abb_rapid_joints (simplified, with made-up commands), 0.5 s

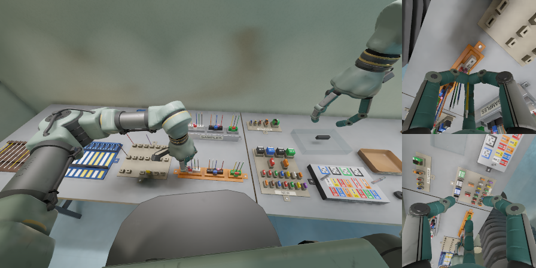R joints 137 70 -119 106 -117 127 10, 395 -426 289, 0 0 -100, -93 36 0, 58, tips 0 -37 146, 32 19 147, -32 18 147. L joints 80 21 -86 117 -136 113 117, 393 30 84, 0 -3 -100, 53 85 -3, 0, tips 0 6 132, 7 -4 132, -6 -3 132. Torso joints 319. Base. Camera 104 -9 572, 67 -6 -74, -9 -100 0
T_ROB_R: MoveAbsJ [137.2,70.3,-118.5,106.4,-116.6,127.2,10.2], v10, fine, tool0;
T_ROB_R: g_MoveTo 58.0;
T_ROB_R: Set_thumb [0.0,-37.1,146.4];
T_ROB_R: Set_index [32.3,18.9,146.7];
T_ROB_R: Set_middle [-31.5,18.4,146.6];
T_ROB_L: MoveAbsJ [80.0,20.8,-85.9,117.2,-135.8,113.5,116.6], v10, fine, tool0;
T_ROB_L: g_MoveTo 0.0;
T_ROB_L: Set_thumb [0.0,5.7,131.5];
T_ROB_L: Set_index [6.6,-4.1,132.1];
T_ROB_L: Set_middle [-6.3,-3.1,132.2];
Set_torso [318.9];
Set_base [0.0,0.0,0.0];

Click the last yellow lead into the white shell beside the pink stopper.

T_ROB_R: Set_thumb [0.0,-37.2,146.3];
T_ROB_R: Set_index [32.1,18.8,146.7];
T_ROB_R: Set_middle [-31.4,17.8,146.1];
T_ROB_L: MoveAbsJ [77.6,21.0,-87.3,116.5,-137.7,111.7,116.8], v40, fine, tool0;
T_ROB_L: g_MoveTo 20.8;
T_ROB_L: Set_thumb [0.0,-12.1,114.6];
T_ROB_L: Set_index [-19.4,10.0,101.1];
T_ROB_L: Set_middle [19.7,8.9,103.2];
